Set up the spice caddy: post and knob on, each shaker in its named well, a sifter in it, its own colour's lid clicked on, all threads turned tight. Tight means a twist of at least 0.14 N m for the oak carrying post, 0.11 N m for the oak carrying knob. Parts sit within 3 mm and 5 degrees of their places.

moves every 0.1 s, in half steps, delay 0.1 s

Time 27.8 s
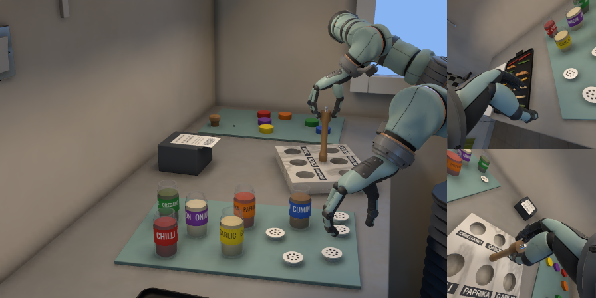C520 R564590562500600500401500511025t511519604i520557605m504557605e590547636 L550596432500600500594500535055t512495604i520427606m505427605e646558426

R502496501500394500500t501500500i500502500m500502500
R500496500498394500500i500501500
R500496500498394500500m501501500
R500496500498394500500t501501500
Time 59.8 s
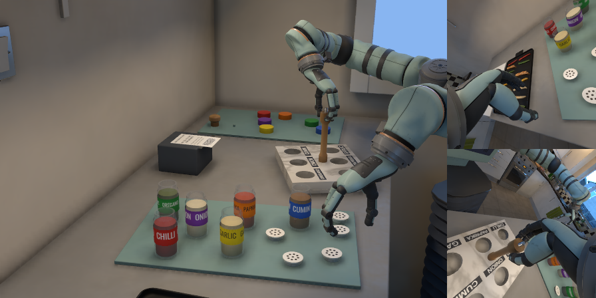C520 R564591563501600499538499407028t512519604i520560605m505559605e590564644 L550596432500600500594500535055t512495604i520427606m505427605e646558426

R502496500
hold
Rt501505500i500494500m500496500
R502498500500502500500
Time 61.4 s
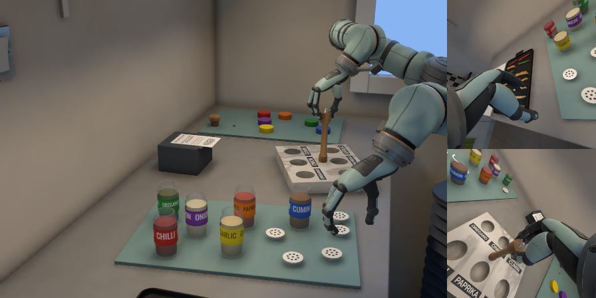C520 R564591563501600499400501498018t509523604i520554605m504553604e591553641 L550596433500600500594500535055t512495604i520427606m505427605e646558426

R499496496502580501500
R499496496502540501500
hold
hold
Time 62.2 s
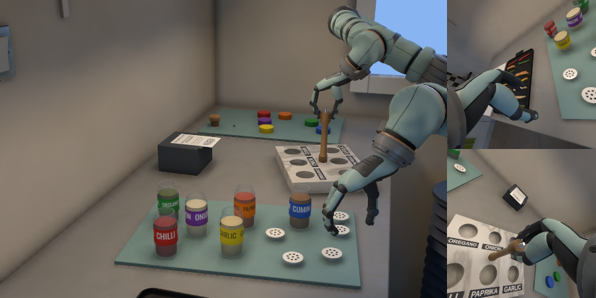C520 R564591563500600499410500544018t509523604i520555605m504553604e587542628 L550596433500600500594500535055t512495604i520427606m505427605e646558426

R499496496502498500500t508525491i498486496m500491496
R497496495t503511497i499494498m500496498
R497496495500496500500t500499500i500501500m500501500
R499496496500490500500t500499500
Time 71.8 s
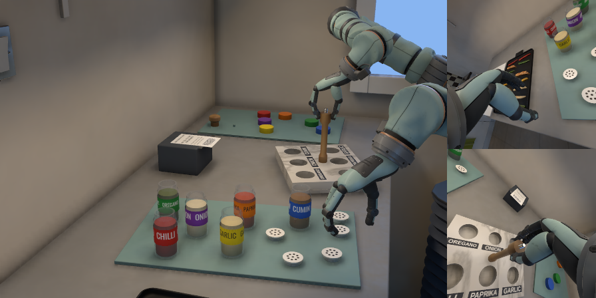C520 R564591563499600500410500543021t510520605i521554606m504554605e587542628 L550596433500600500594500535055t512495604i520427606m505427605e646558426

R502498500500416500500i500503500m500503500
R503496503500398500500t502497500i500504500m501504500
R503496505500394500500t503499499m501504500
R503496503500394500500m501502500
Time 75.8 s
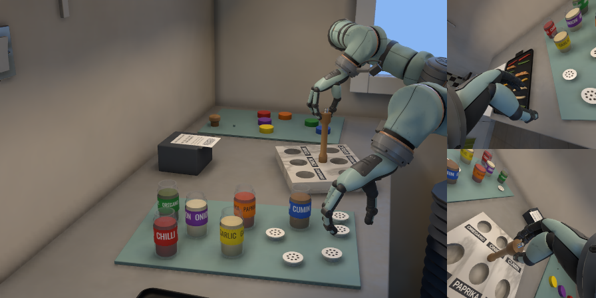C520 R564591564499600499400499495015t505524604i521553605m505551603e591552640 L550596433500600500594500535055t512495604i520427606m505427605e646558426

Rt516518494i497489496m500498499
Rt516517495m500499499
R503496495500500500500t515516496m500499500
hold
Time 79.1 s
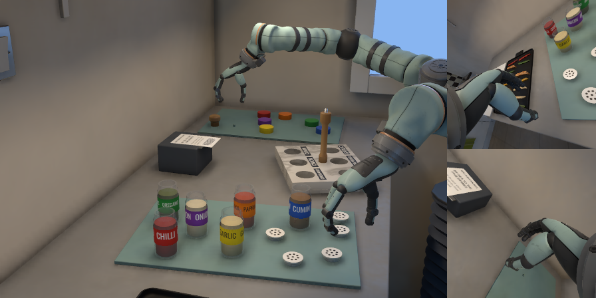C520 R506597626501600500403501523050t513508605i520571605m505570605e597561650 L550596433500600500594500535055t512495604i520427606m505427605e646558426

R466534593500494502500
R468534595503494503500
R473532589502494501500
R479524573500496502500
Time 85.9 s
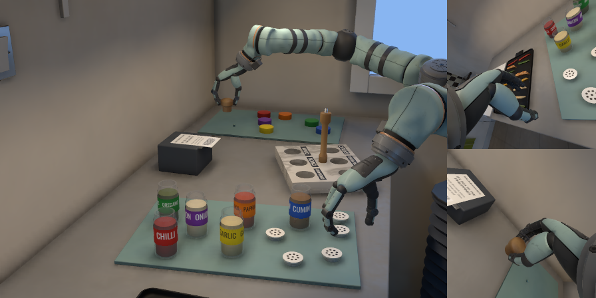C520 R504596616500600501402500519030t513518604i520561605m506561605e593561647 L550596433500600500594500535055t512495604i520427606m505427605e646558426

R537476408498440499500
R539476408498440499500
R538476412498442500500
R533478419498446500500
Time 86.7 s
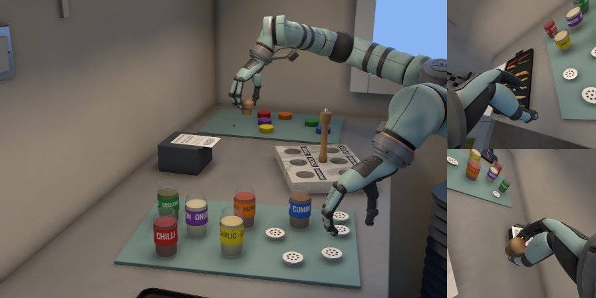C520 R516588582500600500416500446030t513518604i520561605m506561605e589562642 L550596433500600500594500535055t512495604i520427606m505427605e646558426

hold
hold
R502498500
hold
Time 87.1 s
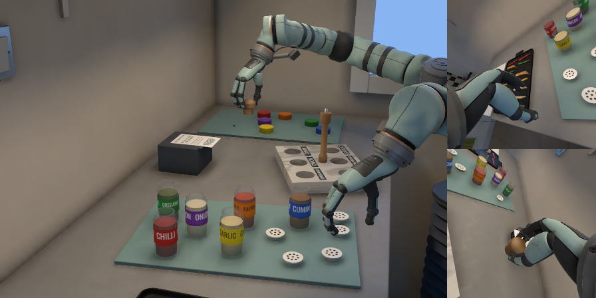C520 R517588580500600499419500442030t513518604i520561605m505561605e589561642 L550596433500600500594500535055t512495604i520427606m505427605e646558426

hold
R502496501
R502496501
hold
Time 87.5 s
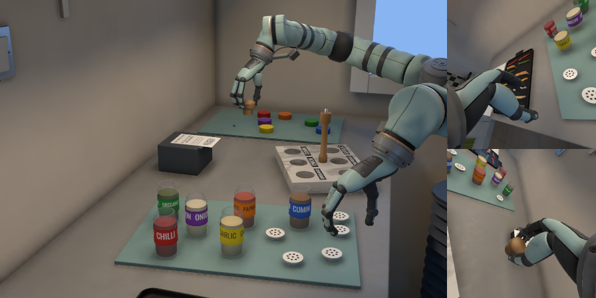C520 R517588580500600499419500442030t513518604i520561605m505561605e589561642 L550596433500600500594500535055t512495604i520427606m505427605e646558426

hold
hold
B501504496
B502511489
B503519480
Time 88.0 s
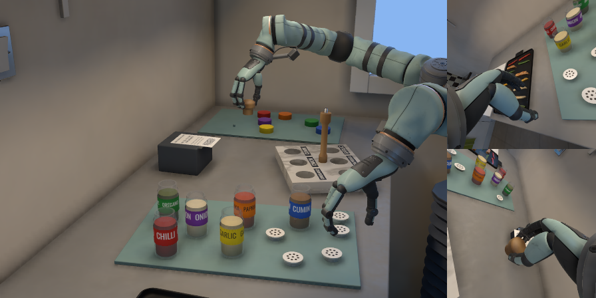C520 R517588580500600499419500442030t513518604i520561605m505561605e590561642 L550596433500600500594500535055t512495604i520427606m505427605e645558426

R504494493502500501500 B504527473
B505534466
B507541459
B509547452
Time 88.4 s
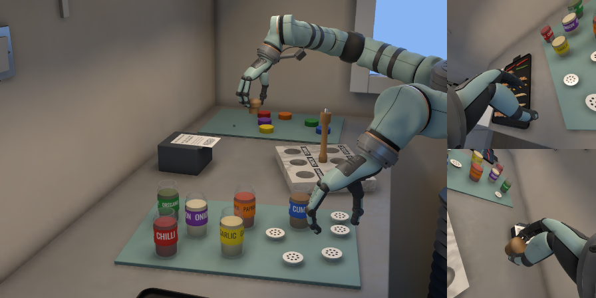C520 R522588583500600500414500449030t513518604i520561605m505561605e599561638 L543596433500600500596500527055t512495604i520427606m505427605e638558418

B510553446
B511557442
B512561438
B513565435
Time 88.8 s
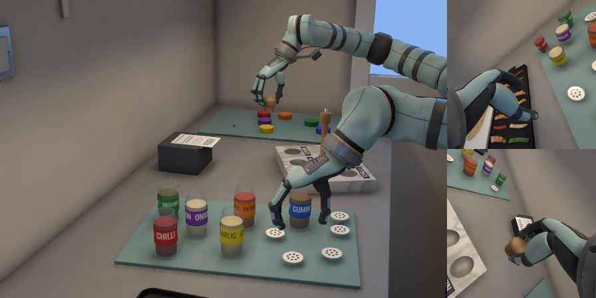C520 R533588587500600500407500463030t513518604i520561605m505561605e618561629 L530596436500600500599500512055t512495604i520427606m505427605e621558406

B513567432
B514568430
B514569430
B514569430
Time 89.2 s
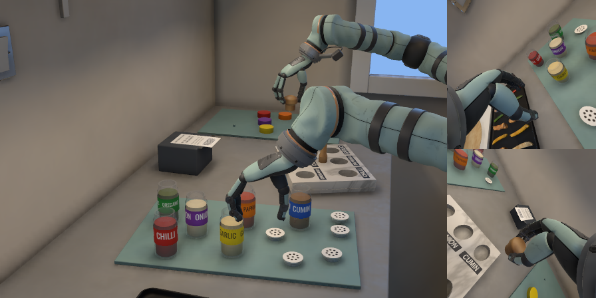C520 R548588589500600500401500483030t513518604i520561605m505561605e639561613 L513596442500600500600500491055t512495604i520427606m505427605e596558395

B514567432
B513564434
B512562437
R502498501t501519495 B511558441
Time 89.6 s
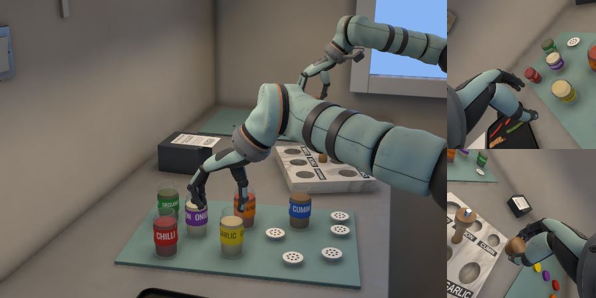C520 R562588588500600500400500504030t513518604i520561605m505561605e657561593 L498596452500600500595500470055t512495604i520427606m505427605e569558388

B510553446
B509548451
B508542458
B506535464
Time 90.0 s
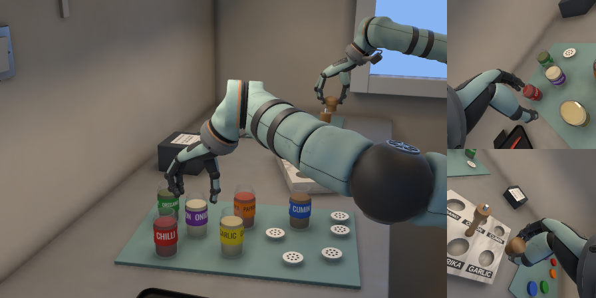C520 R574587585500600500402500521030t513518604i520561605m505561605e668561574 L487596462500600500589500455055t512495604i520427606m505427605e547558387

B505528471
B503521479
B502513488
B501505495
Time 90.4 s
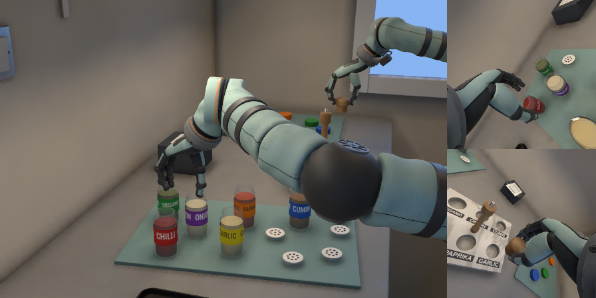C520 R580588583500600500405500530030t513518604i520561605m505561605e673561563 L482596468500600500585500447055t512495604i520427606m505427605e535558388

hold
hold
hold
hold
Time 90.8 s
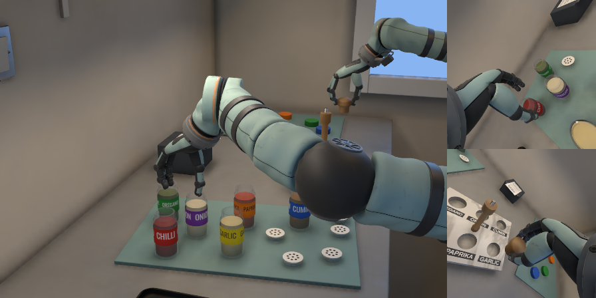C520 R581588584500600500405500531030t513518604i520561605m505561605e673561562 L482596469500600500584500446055t512495604i520427606m505427605e534558388

hold
R495488489500490500500
R489478480500480500500
R483472475500472500500
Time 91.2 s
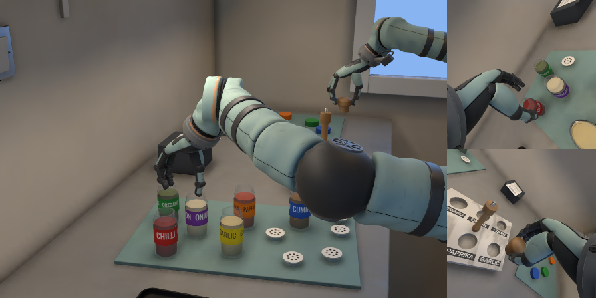C520 R580588583500600500405500530030t513518604i520561605m505561605e673561562 L482596469500600500584500446055t512495604i520427606m505427605e534558388

R479470472500468500500
R478470468500468500500
R477472467500468500500
R475476465500468502500
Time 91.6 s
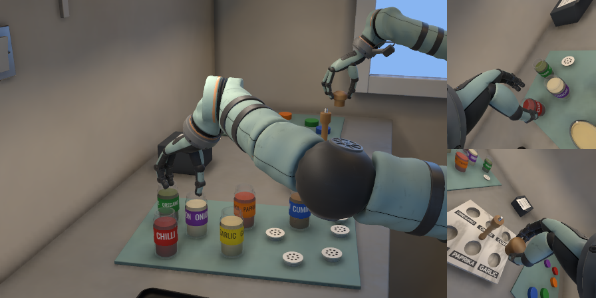C520 R575581577500600500400500506030t513518604i520561605m505561605e667561562 L482596469500600500584500446055t512495604i520427606m505427605e534558388

R472478462500466502500
R468486456500466500500
R468492454500470500500
R471494460500476500500
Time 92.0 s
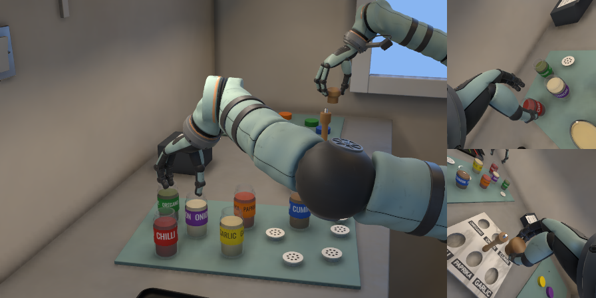C520 R569578569500600500402500480030t513518604i520561605m505561605e658561561 L482596469500600500584500446055t512495604i520427606m505427605e534558388

R480498470500482500500
R491498482
R499498494
hold
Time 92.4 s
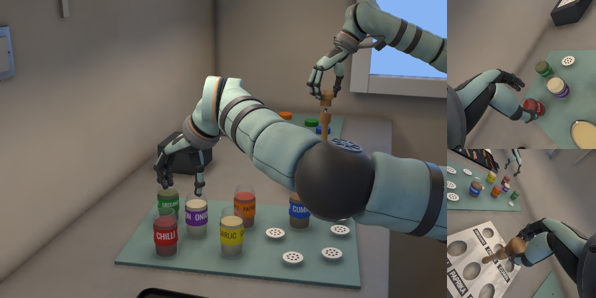C520 R564578563500600500406500467030t513518604i520561605m505561605e652562560 L482596469500600500584500446055t512495604i520427606m505427605e534558388

hold
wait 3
R503496497
hold
R504498499
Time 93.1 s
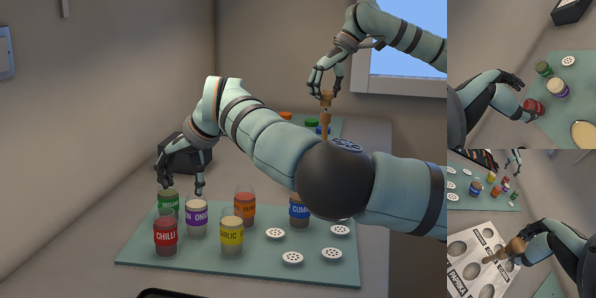C520 R564578563500600500406500467030t513518604i520561605m505561605e652562560 L482596469500600500584500446055t512495604i520427606m505427605e534558388

hold
hold
R504498499
R506498500
hold
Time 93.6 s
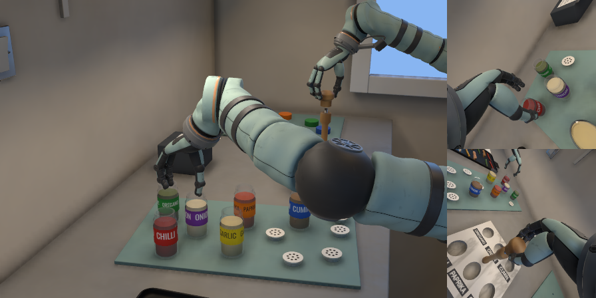C520 R564578563500600500406500467030t513518604i520561605m505561605e652562560 L482596469500600500584500446055t512495604i520427606m505427605e534558388

hold
R501498498
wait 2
R501498498
R501500498t500519495m501490497
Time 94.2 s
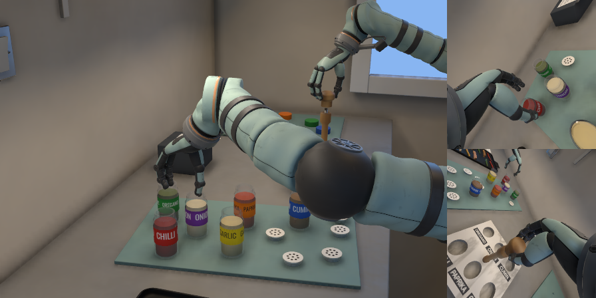C520 R565578563500600500406500467030t513518604i520561605m505561605e652562560 L482596469500600500584500446055t512495604i520427606m505427605e534558388

R501504498
R501506498
R501506498
R501506498
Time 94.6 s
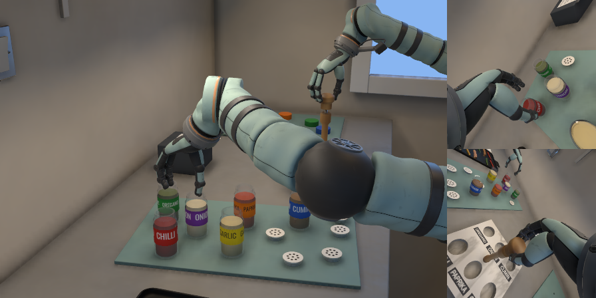C520 R564580563500600500406500467030t512518604i520561605m506561605e653563560 L482596469500600500584500446055t512495604i520427606m505427605e534558388

R501506498
R503504497
R503502497
hold
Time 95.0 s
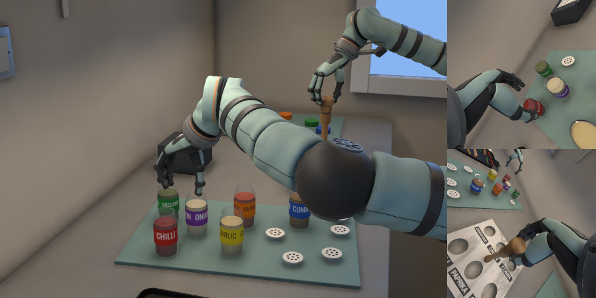C520 R565581563500600500406500467030t511518604i520561605m506561605e653564561 L482596469500600500584500446055t512495604i520427606m505427605e534558388

R501496498t503519495i498490498m499490497
hold
hold
hold
hold
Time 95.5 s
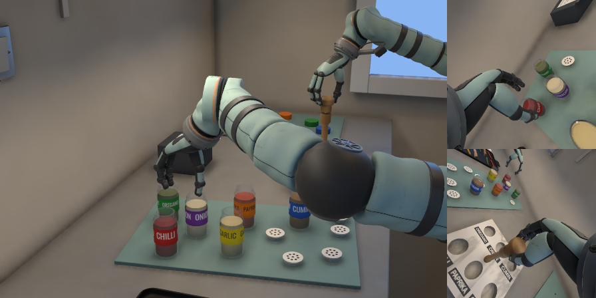C520 R565581563500600500406500467030t512518604i520561605m506561605e653564561 L482596469500600500584500446055t512495604i520427606m505427605e534558388

hold
R502498500500544500500
R502498500500588500500
R503498497502604500500t502517496i499491498m500492498
R501498498500606500500
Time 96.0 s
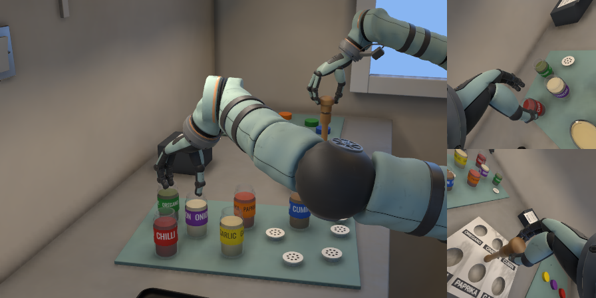C520 R565581563500600500400500509030t512518604i520561605m506561605e657561561 L482596469500600500584500446055t512495604i520427606m505427605e534558388

R501498498500606500500i499492498
R501498498500606500500t502516496
R501498498500606500500
R501498498502606500500
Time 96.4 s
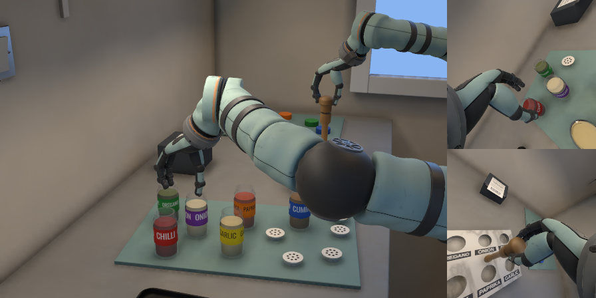C520 R565581563500600499437501578030t512518604i520561605m506561605e654553558 L482596469500600500584500446055t512495604i520427606m505427605e534558388

R501498498501606498500
R501498498501606498500
R501500498501606498500
R501500498500598498500e417452416
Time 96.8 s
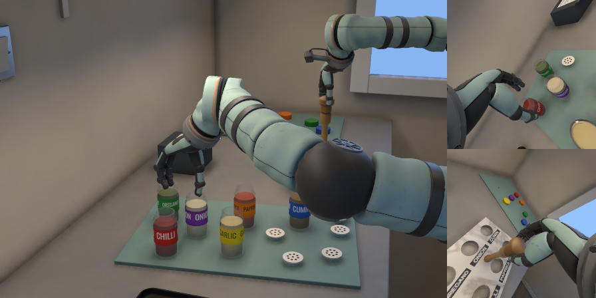C520 R565581563500600500513500599030t512518604i520561605m506561605e639542549 L482596469500600500584500446055t512495604i520427606m505427605e534558388

R502498500500562500500
R502496500
hold
R504498499500500500500
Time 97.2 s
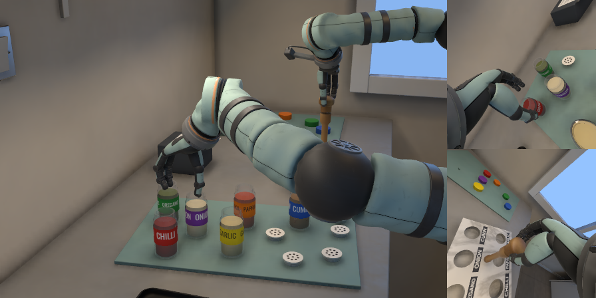C520 R564581563500600500548500588030t512518604i520561605m506561605e629535537 L482596469500600500584500446055t512495604i520427606m505427605e534558388

Rt504516497
hold
Rt502512497i499494499m499494498
R502498500500498500500t500504500i500498500m500498500
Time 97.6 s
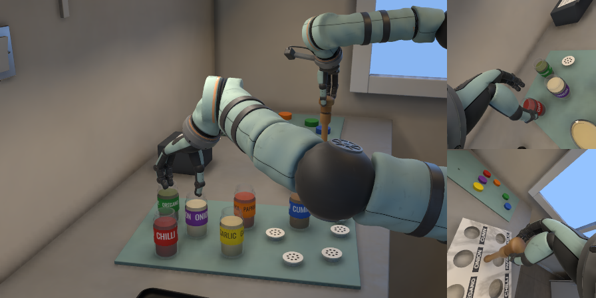C520 R564581563500600500548500588030t513518604i520561605m506561605e629535537 L482596469500600500584500446055t512495604i520427606m505427605e534558388

Rt499500500i500501500m500501500
R502498500500498500500t499499500i500501500m501502500
R502498500500490500500t499499500i500502500m500502500
R504500499500452500500t500498500i500502500m500502500
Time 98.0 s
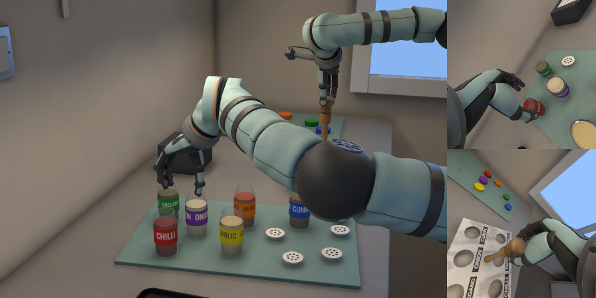C520 R564581563500600500546500589034t512516605i520562605m506563606e629535537 L482596469500600500584500446055t512495604i520427606m505427605e534558388

R504498499498412500500
R504496499498394500500m500501500
R504496501500390502500
R504496499500390502500i500499500
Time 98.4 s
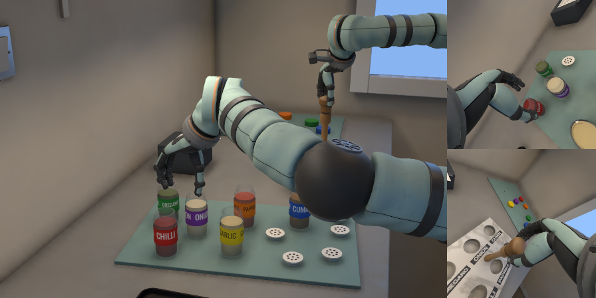C520 R564582563501600500482500598037t512514605i520564605m506565606e641540548 L482596469500600500584500446055t512495604i520427606m505427605e534558388

R502496500500390500500i500499500
R502498500498390500500i500501500
R502498500498390500500i500501500
R502498500498390500500
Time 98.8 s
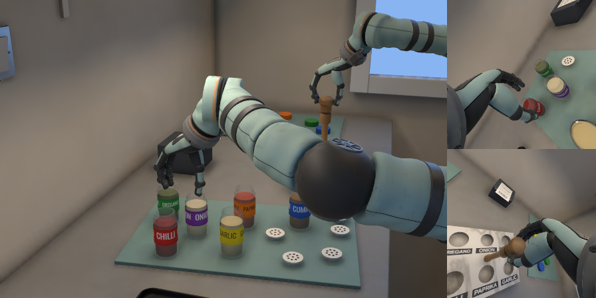C520 R565581563501600501415500553037t512514605i520564605m506565606e656551558 L482596469500600500584500446055t512495604i520427606m505427605e534558388

R502498500498390500500
R500498500498390500500
R500498498498390500500
R500498498498390500500
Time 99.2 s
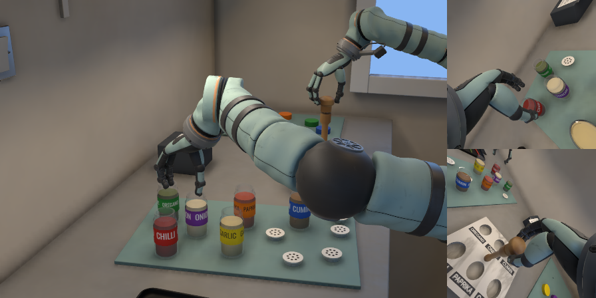C520 R565581563500600501404500473038t512514605i520565605m506565606e656560561 L482596469500600500584500446055t512495604i520427606m505427605e534558388

R501498496500396500500
R501498496500434502500
hold
hold
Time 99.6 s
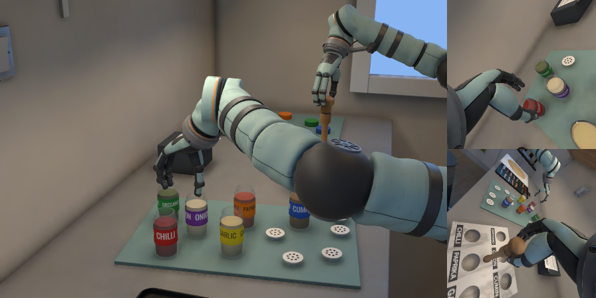C520 R564582563499600499436499423038t512514605i520565605m506565606e641563557 L482596469500600500584500446055t512495604i520427606m505427605e534558388

hold
R503496497t500503500i500497500m499496500
R501496496501512498500t500505500i500495500m499494500
R501496498501550498500t500505500e537514515
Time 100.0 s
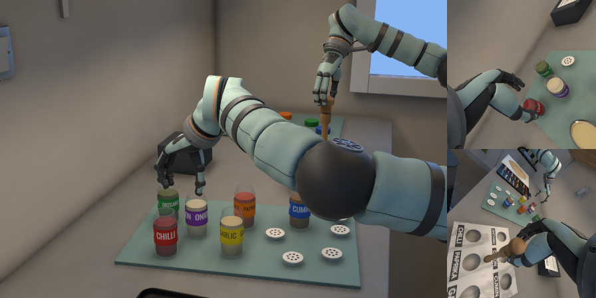C520 R565581563499600500436499423037t512514605i520564605m506564606e641562556 L482596469500600500584500446055t512495604i520427606m505427605e534558388

R503496497500590500500t500501500i500495500m500499500
R506496499500606502500t502507499i499499500m500497499
R506496499500610502500t502513497i499496499m500494498
R503496497500610502500t503518496i499493499m500491497
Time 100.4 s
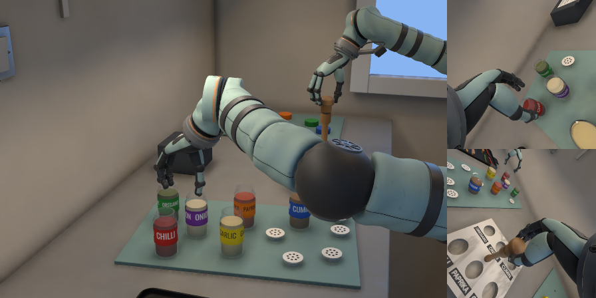C520 R565581563501600501402501480032t512517605i520562606m505562606e653563561 L482596469500600500584500446055t512495604i520427606m505427605e534558388

R501496498500610502500t502516496i499492498m500490496
R501496498500612500500
R501496498500612500500t501514497i499492498
R501496498500610502500m500491497
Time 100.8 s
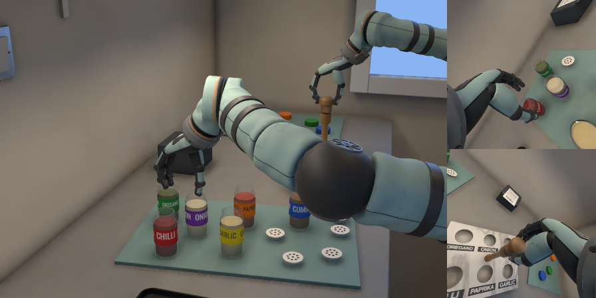C520 R565581563501600500414501550030t513519604i520562605m505561605e657555560 L482596469500600500584500446055t512495604i520427606m505427605e534558388

R501496498502610500500
R501498498502612500500
R501498498502612500500e412442436
R501498498501612498500
